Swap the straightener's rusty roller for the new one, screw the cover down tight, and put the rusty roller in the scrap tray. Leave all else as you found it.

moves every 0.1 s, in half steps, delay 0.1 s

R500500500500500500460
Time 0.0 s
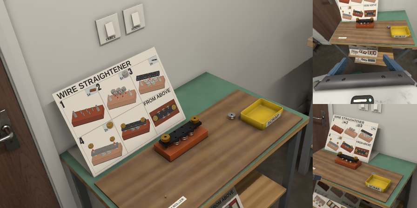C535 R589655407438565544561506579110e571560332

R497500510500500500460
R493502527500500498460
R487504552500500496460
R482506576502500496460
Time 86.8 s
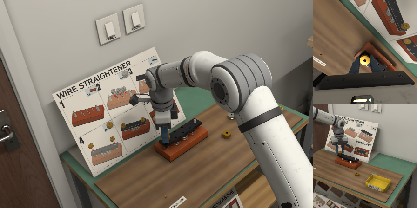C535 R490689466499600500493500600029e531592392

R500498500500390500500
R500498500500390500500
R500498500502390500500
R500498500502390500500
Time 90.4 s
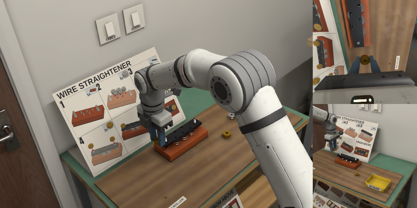C535 R484683455501600501558500418029e530586384

R488572477500538500500
R493582487500516500500
R498574496
R500554500
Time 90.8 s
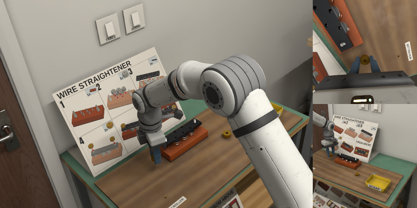C535 R481697451501600500534500406029e527589385

R502534500
R500516498
R500504500500500500517
hold
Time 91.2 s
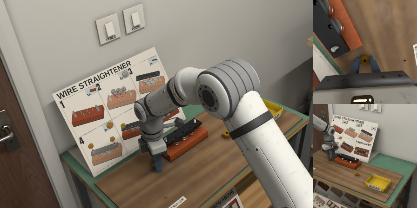C535 R481704451501600500534500406029e525592388

hold
hold
hold
hold
R502482500500500500504
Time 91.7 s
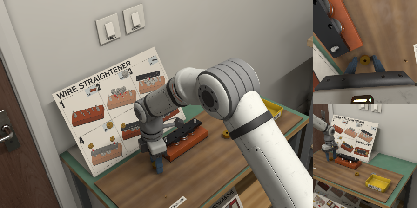C535 R481704451501600500534500406046e525592388

R502458500
R502430500
R505414506500498500500
R523418528500490500500
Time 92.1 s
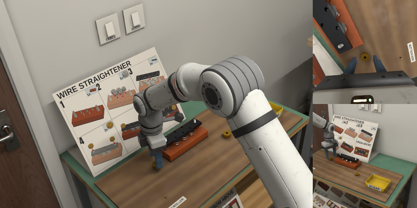C535 R481696451501600500534500406050e527589386

R544438554500480500500
R560468574500472500500
R567490582500468500500
R569500581500468500500
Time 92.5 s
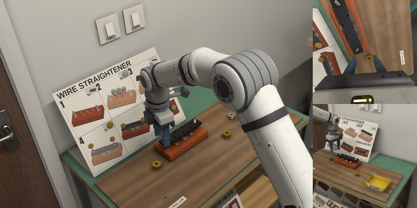C535 R489683461500600500546500411050e532587387

R562502576502472500500
R544508554502480500500
R525516532500488498500
R511514513
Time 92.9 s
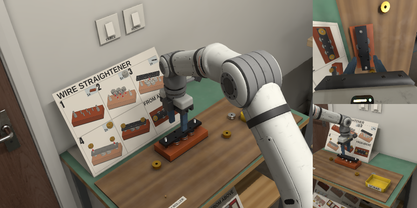C535 R502683476500600500563500422050e537592396

hold
hold
hold
hold
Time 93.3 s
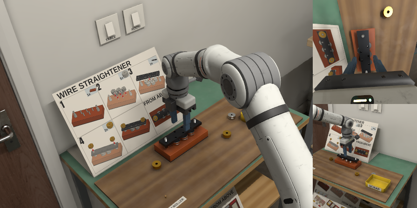C535 R503685477501600500564499423050e537594397

R500514500
R500528498
R500536500
R500532498
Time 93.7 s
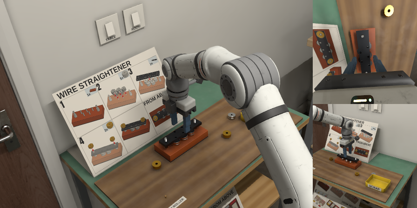C535 R503688477501600500564500423050e537595398

R500520498
R500508500
R500500500
R500498500500500502478
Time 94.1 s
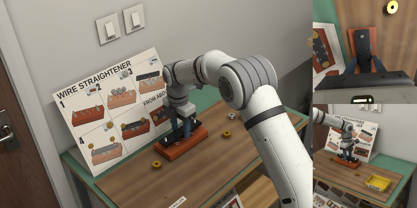C535 R503693477501600500564499423050e536596399

R500498500
hold
hold
hold
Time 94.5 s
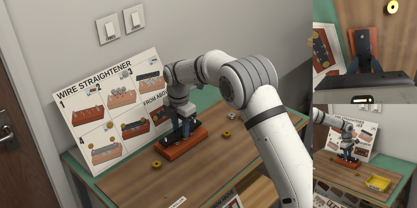C535 R503693477500600500564500423036e536596399

hold
R500498500
R500490500
R500480500502500500490
R502472498
R502470498
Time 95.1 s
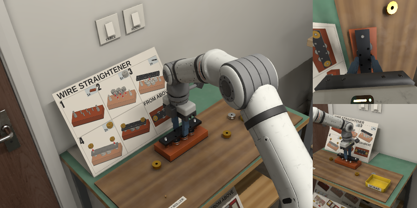C535 R503691477500600501564500423036e537595398

R500474500
R500480500
R500490500
R500496500
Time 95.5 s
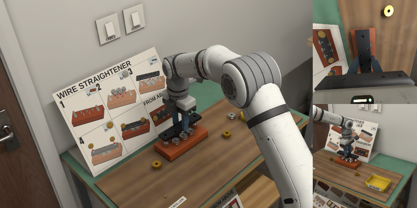C535 R503686477500600501564501423036e537594397

hold
hold
R505490491
R512484481
R528486459
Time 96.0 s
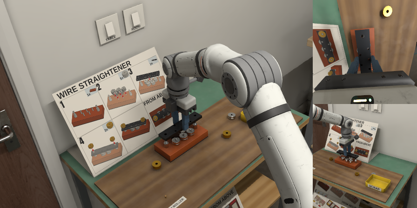C535 R504684476500600501564501423036e538593396

R542496437
R551506424
R551520424498500498500
R535550446
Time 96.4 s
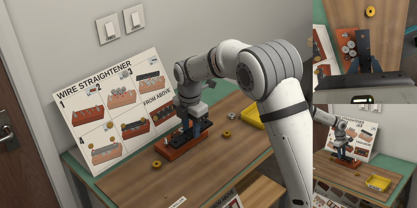C535 R512685463500600501564501423036e543583388

R517576472
R507578491
R504562498
R502542498
